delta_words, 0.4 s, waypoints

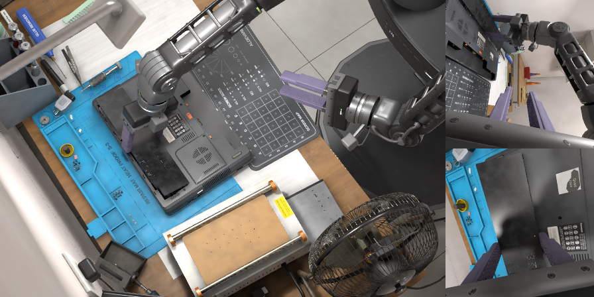R -228 1500 569, -26 95 -18, 79 31 53, 72. L 92 1353 630, -88 18 43, -1 -94 35, 30. Camera 1568, -3 94 34, 100 3 0

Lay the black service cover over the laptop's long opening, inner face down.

R down 2 tipaway 0 open 15 L right 0 ccw 1
